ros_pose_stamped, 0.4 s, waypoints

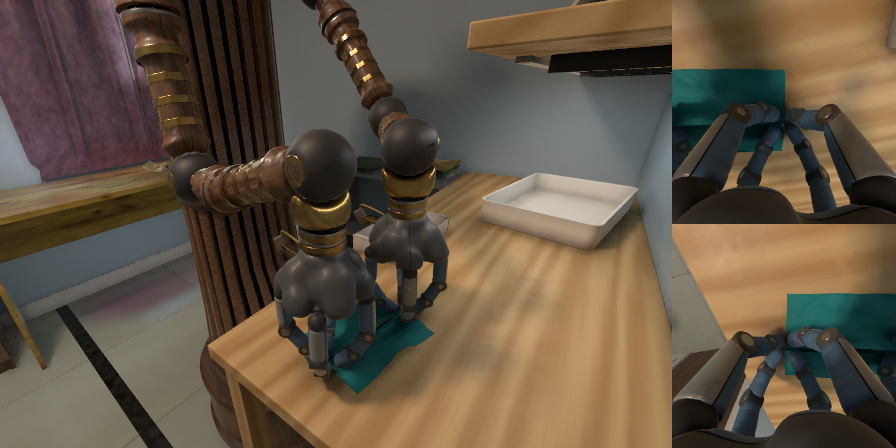R 576 -302 818, -1 -4 -100, 81 58 -3, 17, tips 0 -15 179, 20 0 178, 0 22 178, -16 0 179. L 607 -126 819, 1 4 -100, -58 82 3, 21, tips 0 19 179, 22 0 179, 0 -21 179, -19 0 179. Base. Camera 825 -540 1178, -62 68 -40, 75 66 -4
right_pose: {position: {x: 0.5763, y: -0.3018, z: 0.8182}, orientation: {x: 0.458, y: 0.889, z: -0.018, w: 0.005}}
right_gripper: {position: 0.0165}
right_thumb: {thumb_x: 0.0000, thumb_y: -0.0146, thumb_z: 0.1791}
right_index: {index_x: 0.0205, index_y: -0.0002, index_z: 0.1782}
right_middle: {middle_x: -0.0003, middle_y: 0.0216, middle_z: 0.1782}
right_ring: {ring_x: -0.0163, ring_y: 0.0000, ring_z: 0.1790}
left_pose: {position: {x: 0.6067, y: -0.1256, z: 0.8187}, orientation: {x: -0.303, y: 0.953, z: 0.018, w: 0.009}}
left_gripper: {position: 0.0207}
left_thumb: {thumb_x: 0.0000, thumb_y: 0.0192, thumb_z: 0.1791}
left_index: {index_x: 0.0225, index_y: 0.0002, index_z: 0.1786}
left_middle: {middle_x: -0.0003, middle_y: -0.0211, middle_z: 0.1787}
left_ring: {ring_x: -0.0188, ring_y: 0.0002, ring_z: 0.1790}
base: {forward: 0.0000, left: 0.0000, turn_left: 0.000}

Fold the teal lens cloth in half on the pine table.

right_pose: {position: {x: 0.5758, y: -0.2983, z: 0.8155}, orientation: {x: 0.460, y: 0.887, z: -0.019, w: 0.011}}
right_gripper: {position: 0.0000}
right_thumb: {thumb_x: 0.0000, thumb_y: -0.0062, thumb_z: 0.1787}
right_index: {index_x: 0.0134, index_y: -0.0004, index_z: 0.1790}
right_middle: {middle_x: -0.0004, middle_y: 0.0146, middle_z: 0.1790}
right_ring: {ring_x: -0.0083, ring_y: 0.0001, ring_z: 0.1787}
left_pose: {position: {x: 0.6055, y: -0.1284, z: 0.8160}, orientation: {x: -0.300, y: 0.954, z: 0.016, w: 0.011}}
left_gripper: {position: 0.0057}
left_thumb: {thumb_x: 0.0000, thumb_y: 0.0106, thumb_z: 0.1792}
left_index: {index_x: 0.0144, index_y: 0.0004, index_z: 0.1787}
left_middle: {middle_x: 0.0005, middle_y: -0.0131, middle_z: 0.1788}
left_ring: {ring_x: -0.0096, ring_y: 0.0002, ring_z: 0.1793}
base: {forward: -0.0006, left: 0.0003, turn_left: 0.000}
